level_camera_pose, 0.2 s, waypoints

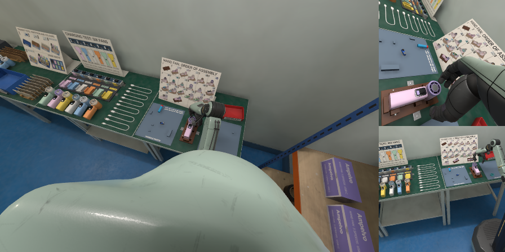R 41 714 461, 0 100 0, -44 0 90, 61, tips 20 16 149, 31 96 150, 8 96 150, -13 49 80. Base. Head 19 60. Camera 1649, 0 87 50, 100 0 0
R510679365500600500456500590061t500500500i500500500m500500500r500500500 B500500500 E500500

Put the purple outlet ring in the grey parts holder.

R510679366500600500455500589061r500500499 E499500
